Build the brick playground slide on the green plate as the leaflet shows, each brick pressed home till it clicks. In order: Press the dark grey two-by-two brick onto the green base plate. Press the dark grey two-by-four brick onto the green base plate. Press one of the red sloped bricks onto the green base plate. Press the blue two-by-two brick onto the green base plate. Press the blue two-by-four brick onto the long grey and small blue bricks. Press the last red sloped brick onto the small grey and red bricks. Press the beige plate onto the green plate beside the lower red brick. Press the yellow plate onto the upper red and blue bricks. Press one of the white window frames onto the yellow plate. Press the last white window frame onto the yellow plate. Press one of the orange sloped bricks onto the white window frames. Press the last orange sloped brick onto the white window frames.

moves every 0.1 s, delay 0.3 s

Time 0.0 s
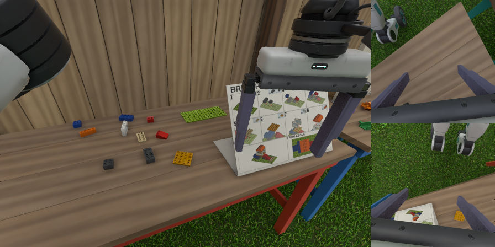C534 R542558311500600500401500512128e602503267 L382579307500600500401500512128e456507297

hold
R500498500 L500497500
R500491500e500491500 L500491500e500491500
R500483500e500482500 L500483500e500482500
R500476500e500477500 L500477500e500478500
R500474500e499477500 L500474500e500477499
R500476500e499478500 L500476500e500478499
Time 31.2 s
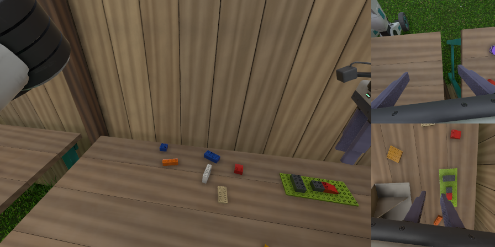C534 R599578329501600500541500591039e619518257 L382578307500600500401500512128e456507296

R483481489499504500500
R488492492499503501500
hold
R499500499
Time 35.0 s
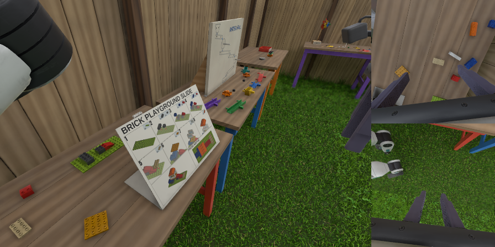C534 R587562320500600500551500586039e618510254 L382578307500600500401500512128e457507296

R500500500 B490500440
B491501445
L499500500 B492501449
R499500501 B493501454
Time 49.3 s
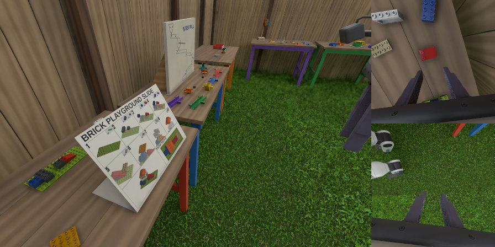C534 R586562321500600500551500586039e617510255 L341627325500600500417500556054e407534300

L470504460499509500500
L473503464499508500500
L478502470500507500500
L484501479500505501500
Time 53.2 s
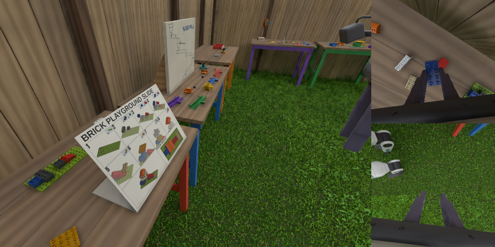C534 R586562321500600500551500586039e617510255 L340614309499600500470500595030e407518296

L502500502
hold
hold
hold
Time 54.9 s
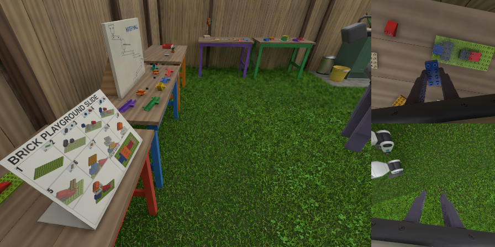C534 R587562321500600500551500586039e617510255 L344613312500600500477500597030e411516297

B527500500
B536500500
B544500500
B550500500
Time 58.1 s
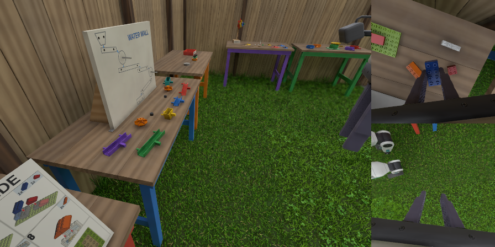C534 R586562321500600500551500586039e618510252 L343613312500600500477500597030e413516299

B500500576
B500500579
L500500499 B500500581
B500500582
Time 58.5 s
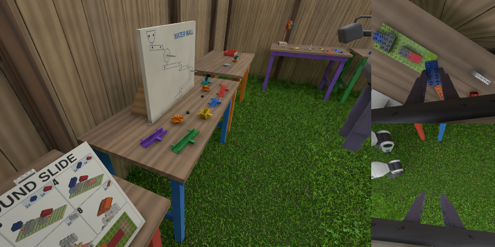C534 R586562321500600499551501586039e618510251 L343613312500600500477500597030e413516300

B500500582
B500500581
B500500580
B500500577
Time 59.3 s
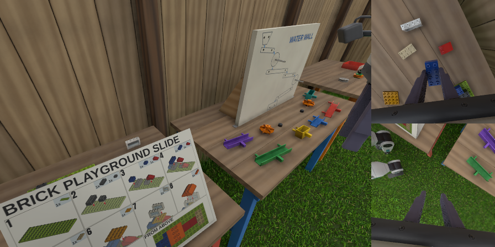C534 R586562321500600499551501586039e618510252 L343613311500600500477500597030e413516300

B500500553
B500499546
L501500500 B500499539
R501500499 B500500531
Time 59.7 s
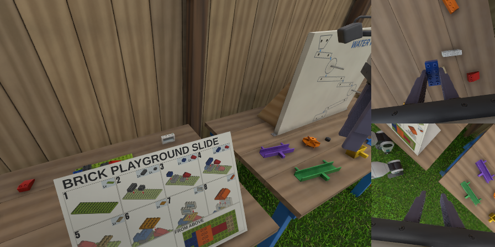C534 R586562321500600499551500586039e618510253 L343613312500600500477500597030e413516299

L501500501 B500501523
B500500514
R501500500 L501500501 B501500506
L501499501 B508500501
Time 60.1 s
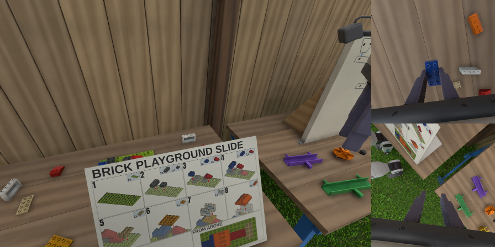C534 R586562321500600499551500586039e617510254 L344613312500600500477500597030e412516298

B521500499
B532500499
B531500500
B519500500
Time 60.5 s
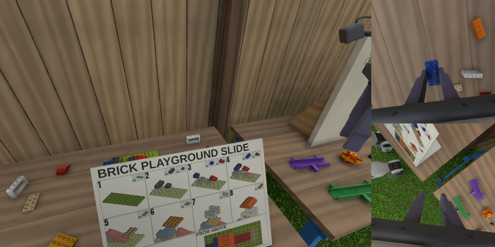C533 R586561321500600500551500586039e617510254 L344613312500600500477500597030e411516297

hold
hold
hold
hold
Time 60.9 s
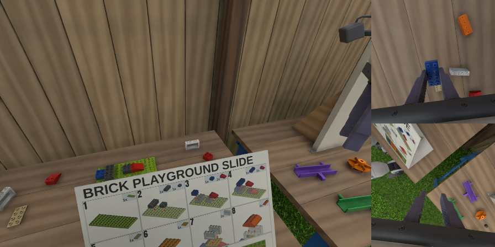C534 R586562321500600499551501586039e617510254 L344613312500600499477501597030e411516297

hold
hold
L509500506500505500500
L520500513500511500500
L531500520500516500500
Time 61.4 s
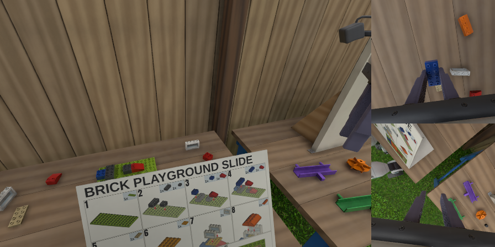C534 R586562321500600500551500586039e617510255 L344613312500600500477500597030e411516297

L537500524500519500500
L540501526500521500500
L542501526500522499500
L541501526500522499500
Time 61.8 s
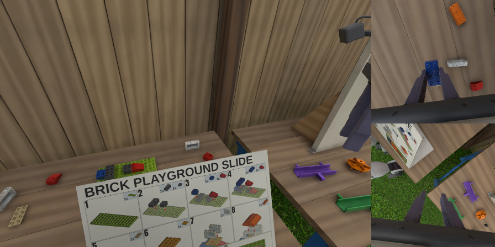C534 R586562321500600500551500586039e617510255 L352613317500600500492500600030e417514299

L541501526500522500500
L542502526500522500500
L542503526500521499500
L541503527500521499500e521499499
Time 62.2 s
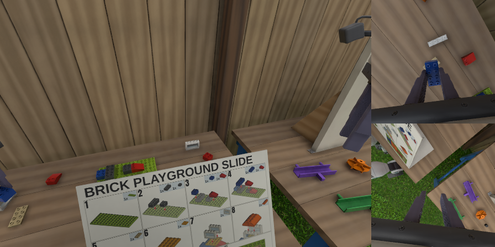C534 R586562321500600500551500586039e617510255 L369613328500600500524500597030e431512301

L540504526500522500500e523505501
L540504527501522500500e527511502
L542505527501521499500e524512502
L542506527500521499500e517509501
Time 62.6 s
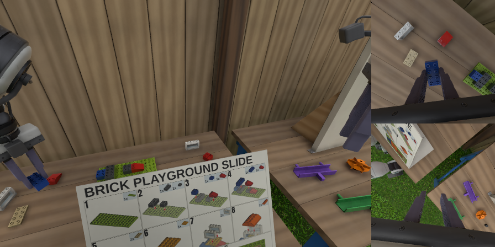C534 R586562321500600500551500586039e617510255 L388614339500600499554500584030e442512301

L540507526500522500500
L540510526500522500500
L539512525501520500500e517519502
L534515521501517499500e514522503
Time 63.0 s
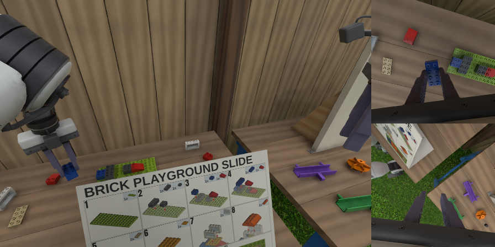C534 R586562321500600500551500586039e617510255 L406616351500600500579500562030e452516302

L527517517501514499500e507519503
L516516511500509500500e501514503
L507514506500504500500
L502510502
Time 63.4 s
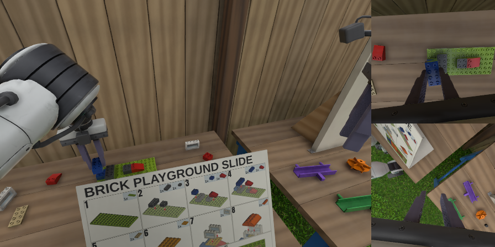C534 R586562321500600500551500586039e617510255 L422622361500600500594500535030e458524303

L500507500
L500503500
hold
hold
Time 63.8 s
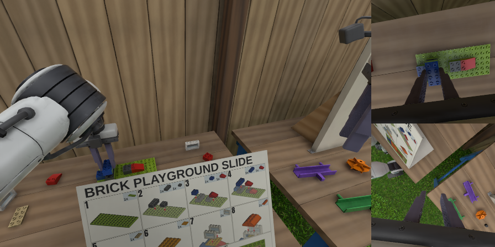C534 R586562321500600500551500586039e617510255 L427628364500600500596500527030e458530304

hold
L500501500
L500502500
L500502500
L500502500
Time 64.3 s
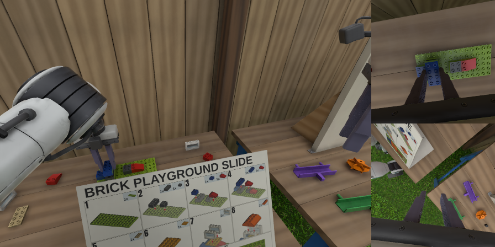C534 R586562321500600500551500586039e617510255 L427629364500600500596500527030e458530304

L500503500
L500504500
L500505500
L500507500
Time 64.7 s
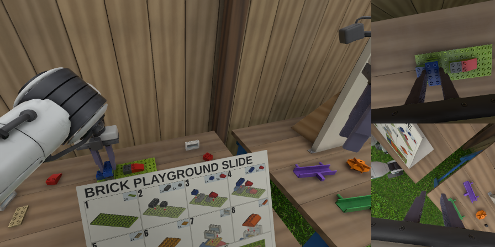C534 R586562321500600500551500586039e617510255 L427630364500600500596500527030e458530304

L500510500
L500512500
L500515500
L500517500
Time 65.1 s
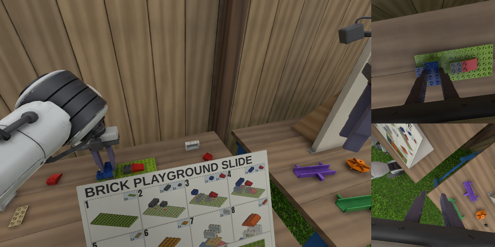C534 R586562321500600500551500586039e617510255 L427631365500600500596500527030e458531305

L500515500
hold
hold
L500508500
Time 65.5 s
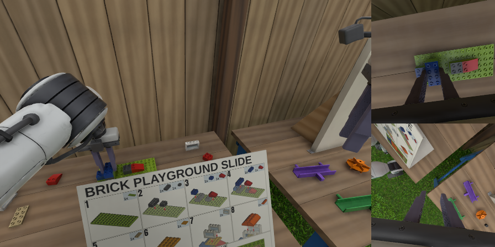C533 R586562321500600500551500586039e617510255 L427632365500600500596500527030e457532305

L500502500500500500514
L500500500
hold
hold
hold
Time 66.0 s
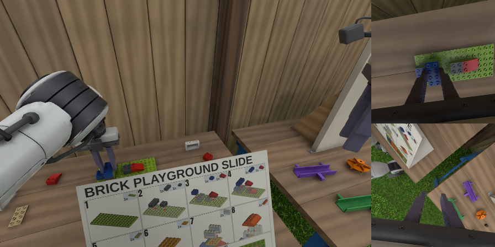C534 R586562321500600500551500586039e617510255 L427631364500600500596500527030e458532304

hold
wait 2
L500488500
L498477499500501500510
L487474498
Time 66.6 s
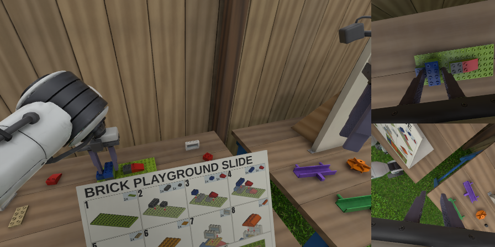C534 R586562321500600500551500586039e617510255 L427631364500600500596500527044e458532304

L473480496500502500500
L459492495500503500500
L451503493499504500500e476511506
L448511493499504500500
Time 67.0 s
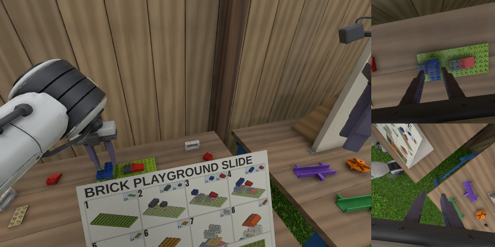C534 R586562321500600500551500586039e617510255 L425624364500600500597500526044e458527303

L449514493500504500500
L448513493501504500500
L449513493501504500500
L455511495500503500500
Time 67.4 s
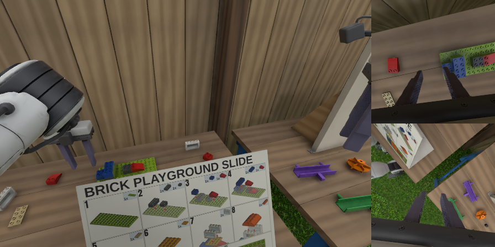C534 R586562321500600500551500586039e617510255 L405623362500600499598500521054e447529306

L462509495500503500500
L472505496
L482502498501501501500
L492500500
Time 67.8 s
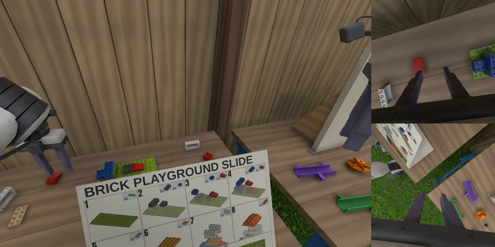C534 R586562321500600500551500586039e617510255 L384629359501600500599499515054e430535307

hold
hold
hold
L500505500
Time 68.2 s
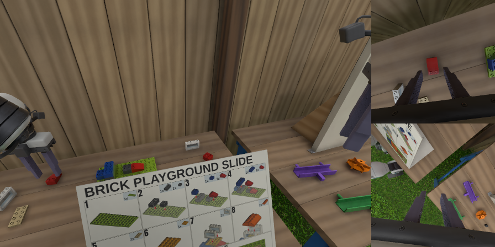C534 R586562321500600500551500586039e617510255 L375630358500600500599500513054e423538306

L501511500500501500500
L501516500
L500517501500500500460
L499513500500500500460
L499507500500500500460
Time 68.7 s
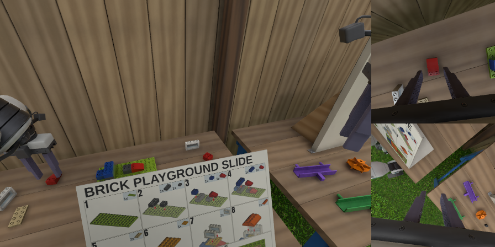C534 R586562321500600500551500586039e617510255 L375632358500600500599500513054e423539306

L500503500500500500460
L500501500500500500490
L500501500500500500490
L500501500500500500490
